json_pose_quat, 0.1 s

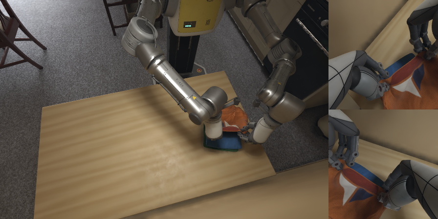R 719 -53 128, -36 25 -90, 92 -10 -39, 0, tips 18 47 132, 18 64 136, 5 60 135, -11 56 131. L 751 71 127, -44 -4 -90, -84 37 40, 0, tips 18 -49 132, 29 -60 135, 6 -61 135, -11 -55 132. Base. Camera 956 -323 871, -44 7 -89, 16 99 0
{"right": {"position": [0.719, -0.053, 0.128], "rotation": [0.216, -0.739, -0.636, 0.055], "gripper": 0.000, "thumb": [0.018, 0.047, 0.132], "index": [0.018, 0.064, 0.136], "middle": [0.005, 0.060, 0.135], "ring": [-0.011, 0.056, 0.131]}, "left": {"position": [0.751, 0.071, 0.127], "rotation": [0.197, 0.552, -0.803, -0.111], "gripper": 0.000, "thumb": [0.018, -0.049, 0.132], "index": [0.029, -0.060, 0.135], "middle": [0.006, -0.061, 0.135], "ring": [-0.011, -0.055, 0.132]}, "base": [0.000, 0.000, 0.000]}

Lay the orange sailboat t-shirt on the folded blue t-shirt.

{"right": {"position": [0.730, -0.056, 0.115], "rotation": [0.217, -0.739, -0.635, 0.059], "thumb": [0.021, 0.075, 0.118], "index": [0.021, 0.041, 0.126], "middle": [0.006, 0.051, 0.130], "ring": [-0.011, 0.055, 0.131]}, "left": {"position": [0.762, 0.068, 0.114], "rotation": [0.197, 0.549, -0.804, -0.114], "thumb": [0.021, -0.076, 0.117], "index": [0.022, -0.042, 0.127], "middle": [0.006, -0.050, 0.130]}}
